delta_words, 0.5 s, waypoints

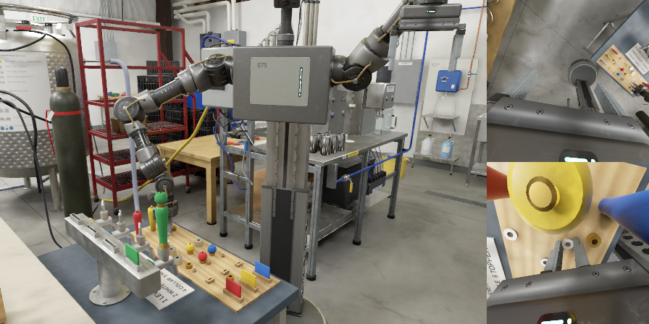R -300 634 1242, 0 100 0, 36 0 93, 21. L 392 -16 773, 0 100 0, -95 0 31, 110. Base. Camera 655, 0 26 97, 100 -1 0

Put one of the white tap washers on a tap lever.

R right 2 up 123 near 131 ccw 16 close 21 L right 0 B500500500
